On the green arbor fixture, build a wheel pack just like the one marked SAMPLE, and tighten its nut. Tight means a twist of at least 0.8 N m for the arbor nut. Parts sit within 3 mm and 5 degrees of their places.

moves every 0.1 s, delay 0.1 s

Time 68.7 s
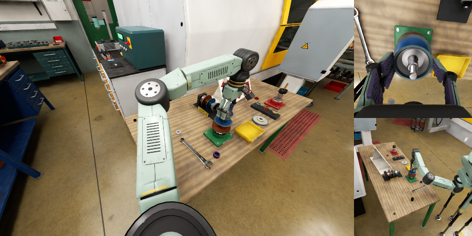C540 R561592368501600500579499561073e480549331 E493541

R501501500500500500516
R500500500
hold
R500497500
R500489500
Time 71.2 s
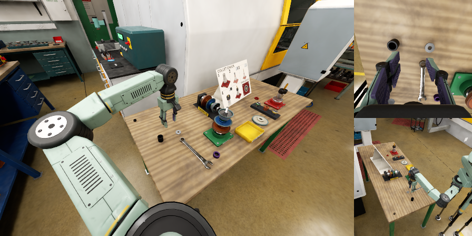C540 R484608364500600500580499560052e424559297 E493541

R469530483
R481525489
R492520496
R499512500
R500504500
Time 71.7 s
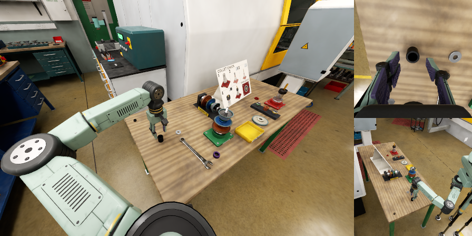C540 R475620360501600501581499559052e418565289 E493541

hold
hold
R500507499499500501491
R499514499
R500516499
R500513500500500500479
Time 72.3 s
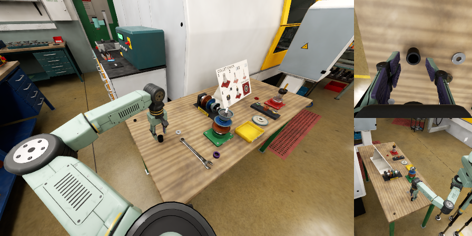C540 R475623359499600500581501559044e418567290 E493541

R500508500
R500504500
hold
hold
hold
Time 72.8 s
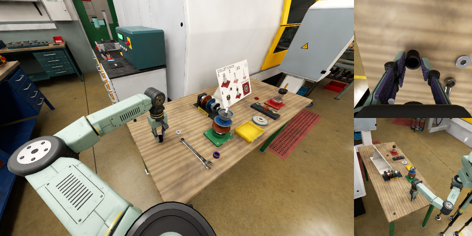C540 R475626359500600500581501559031e417568290 E493541

R500499500500500500495
R500490500
R502478500
R511466501
R521460503
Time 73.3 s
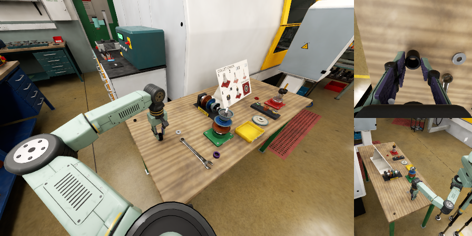C540 R478617359500600500581500559031e418564291 E493541

R533458504
R540460504500499500500
R545464504
R546465505
R547468505
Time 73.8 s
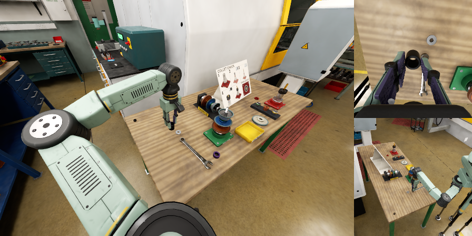C540 R496599361499600500580501560031e430553302 E493541

R548469506
R550470506
R550471505
R551472505
R549474505501499500500
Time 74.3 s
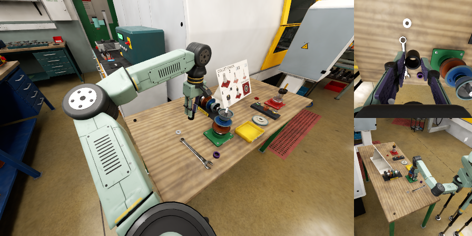C540 R522584364499600499580501560031e449543315 E493541

R550475505
R551475506
R552476506
R551479506
R550482505500499499500
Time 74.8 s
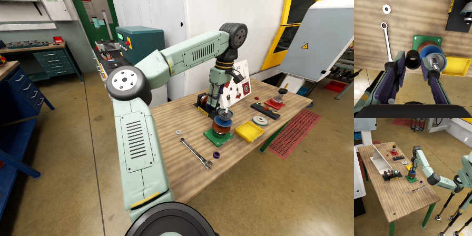C540 R551570367499600499580501561031e474536323 E493541

R544488504
R529499503
R514507502
R504508501
hold
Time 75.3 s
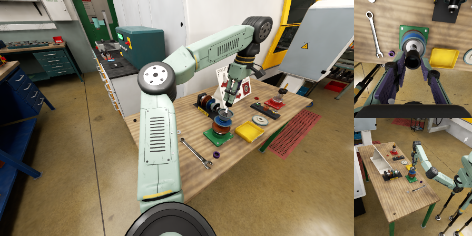C540 R561571368500600499579501561031e486536326 E493541

hold
hold
R500509500
R499519500501500500500
R499523500
R500519500
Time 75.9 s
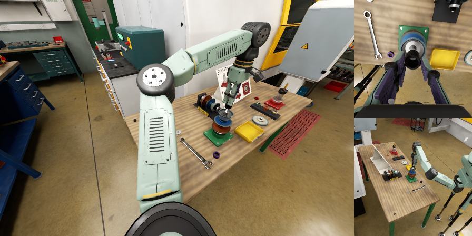C540 R561577368500600500579500561031e484539327 E493541

R500518500
R500520500
R500520500
R500516500
R500509500
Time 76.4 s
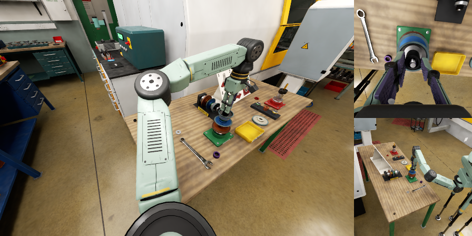C540 R561586368500600500579500561031e482543329 E493541

hold
R500501500
hold
R500501500500500500515
hold
R500500500
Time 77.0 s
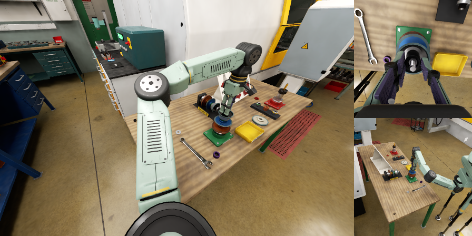C540 R561587368500600500579500561035e482543329 E493541

hold
R500497500
R500488500
R499478500500500500508
R496470503
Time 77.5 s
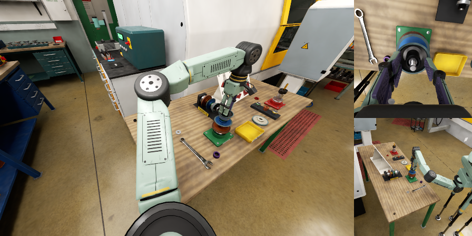C540 R561584368500600500579500561046e482541328 E493541

R491471507
R479484515
R466501522
R455515525
R453523521
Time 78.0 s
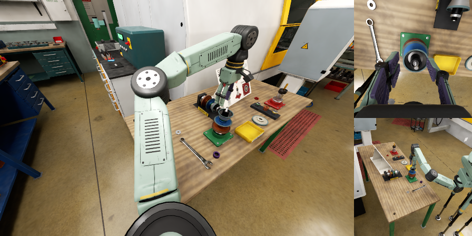C540 R551576375500600500579500561054e477541327 E493541

R452529516e464512494
R453531511
R454533505
R456535501
R456538497
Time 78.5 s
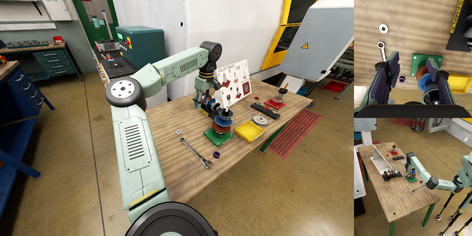C540 R525593381500600500579500561054e457548322 E493541

R457539493
R461539490
R463541488
R468543487
R473544488
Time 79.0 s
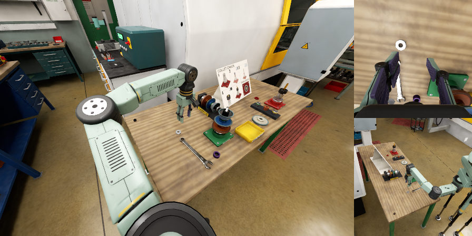C540 R506612377500600501579500561054e439558314 E493541

R485537492
R494528497
R499514500
R500505500
hold
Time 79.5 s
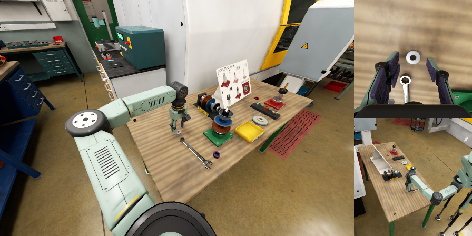C540 R501627374500600500579500561054e435564312 E493541

hold
R500506499500500500491
R500513499
R500515499
R501511500499500500479
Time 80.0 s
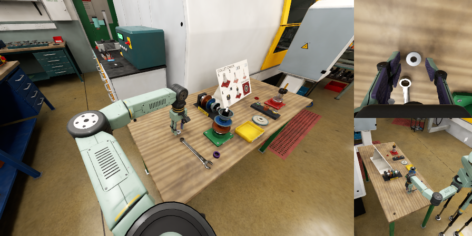C540 R501631374500600500579500561044e435566312 E493541

R501506500
R500503500500500500500
hold
hold
hold
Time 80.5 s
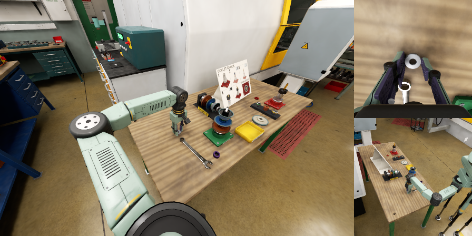C540 R501632374500600500579500561032e435566312 E493541

R500499500500500500495
R500491500
R500479501
R504465503
R509456505
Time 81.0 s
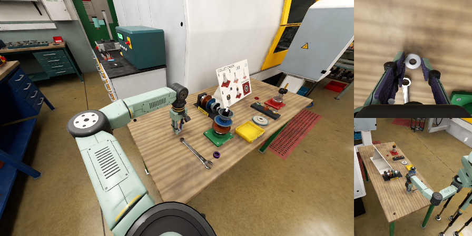C540 R501624374500600500579500561032e436563312 E493541

R517452508
R524453510
R531455511
R535457511
R538461509
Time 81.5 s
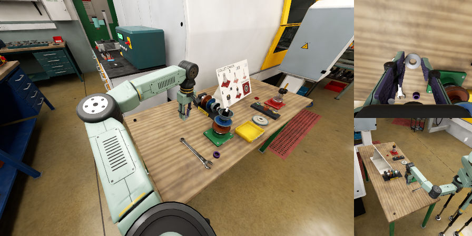C540 R514601379500600500579500561032e448551319 E493541

R541464507
R544466503
R544468499
R546469495
R546472490
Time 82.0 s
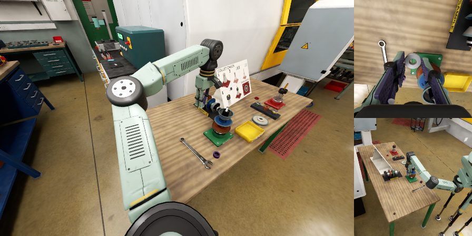C540 R536583380500600500579500561032e468543325 E493541

R547475484
R546479479
R541485477
R535492478
R523502484
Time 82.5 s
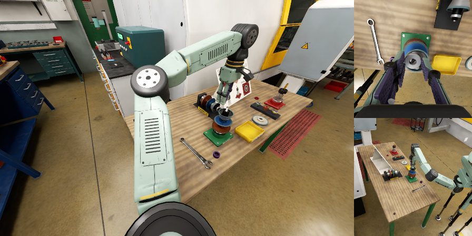C540 R560574369500600500579500561032e483537326 E493541

R511510492
R502509498
R500504500
hold
hold
R500504500
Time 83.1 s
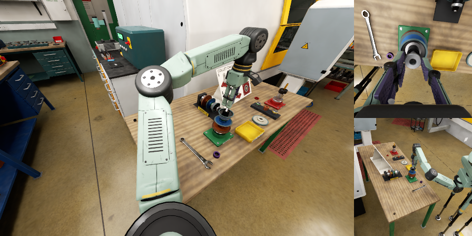C540 R561576368500600500579500561032e484538327 E493541

R501507500
R501509501
R501510501
R500513500
R500514500
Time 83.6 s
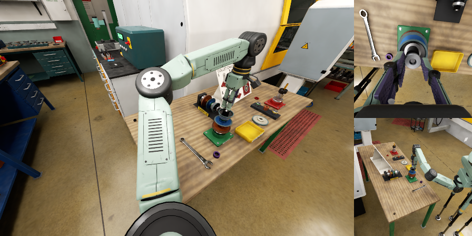C540 R562580368500600500579500561032e483541328 E493541

R500510500
hold
hold
R500500500500500500515
R500499500
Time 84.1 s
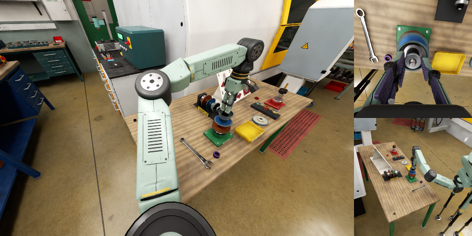C540 R562584368500600500579500561032e483542328 E493541

hold
R500498500
R500489500
R498479500500499500492
R489475502500494500500
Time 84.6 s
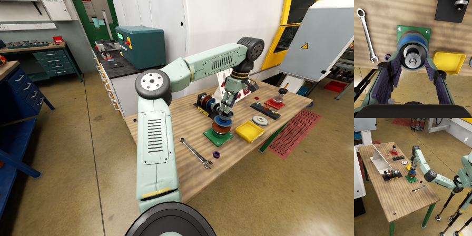C541 R562581368500600500579500561048e483540327 E493541

R478480506500487500500
R462490510500479500500
R451498512500473500500e466491487
R444505514500469500500e461496486
R443508514500469500500e462508491
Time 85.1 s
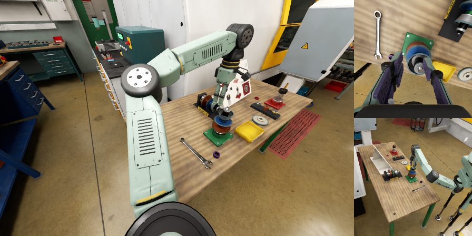C540 R545574372500600500555500584039e470536322 E493541

R443511515500469500500e463513492
R445512514500469500500
R444513514500469501500
R446514513499470501500
R445516514499470500500
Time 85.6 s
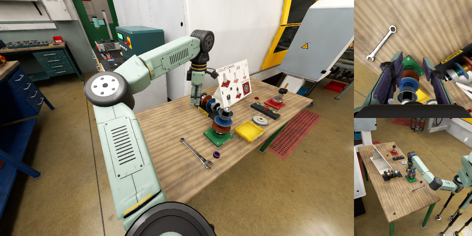C540 R516580380500600500503500600039e453540316 E493541

R445517514500470500500
R445517514501469500500
R446517514500470501500
R447518514500470500500
R446520514500470500500
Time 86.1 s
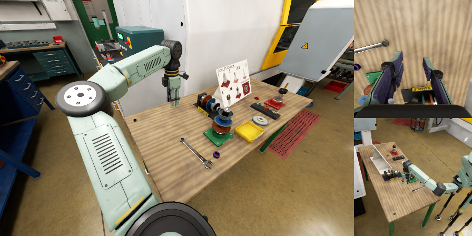C540 R485590388500600500445500584039e442543310 E493541

R447520513500470500500
R448520513500471501500
R448521513501471501500
R448522513501471501500
R449523513500471500500
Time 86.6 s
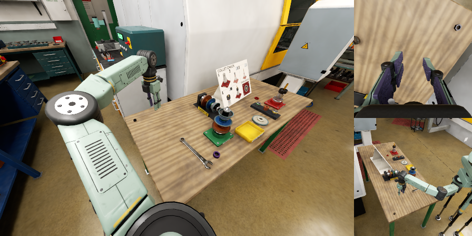C540 R460600394500600500413500549039e436548307 E493541

R449525513500470500500
R450527513500471501500
R450528513501471501500
R455532512501473501500
R461535510501475501500
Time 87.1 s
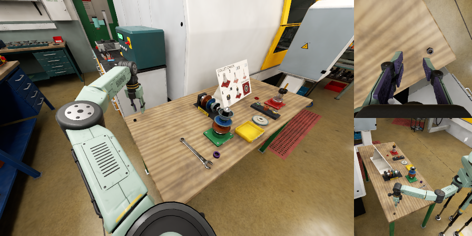C540 R434613400501600500400501499039e436558311 E493541

R476532507500484501500
R491525503500493500500
R499514501501498500500
R500505500
hold
